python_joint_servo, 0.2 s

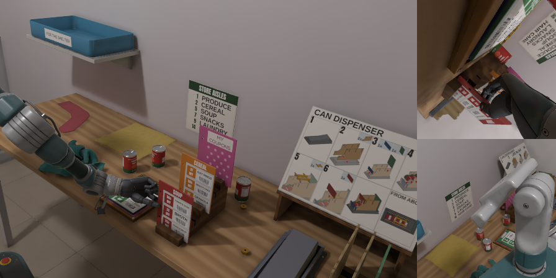R joints 36 65 -90 74 -35 -65 47, 478 -608 96, 20 -98 -1, 96 20 -20, 6, tips 15 35 125, 24 57 126, 7 57 126, -10 40 66, -21 39 60. Torso joints 828. Base. Camera -95 -1371 861, 63 62 -47, 74 -67 10
arm.servo_j([0.624, 1.131, -1.576, 1.290, -0.619, -1.142, 0.826])
arm.gripper.move(0.006)
arm.move_thumb(0.015, 0.035, 0.125)
arm.move_index(0.024, 0.057, 0.126)
arm.move_middle(0.007, 0.057, 0.126)
arm.move_ring(-0.010, 0.040, 0.066)
arm.move_little(-0.021, 0.039, 0.060)
torso.move(0.828)
base.move(0.000, 0.000, 0.000)

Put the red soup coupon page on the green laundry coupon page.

arm.servo_j([0.623, 1.130, -1.575, 1.274, -0.624, -1.128, 0.835])
arm.gripper.move(0.000)
arm.move_thumb(0.015, 0.040, 0.125)
arm.move_index(0.024, 0.051, 0.126)
arm.move_middle(0.007, 0.051, 0.126)
arm.move_little(-0.021, 0.039, 0.059)
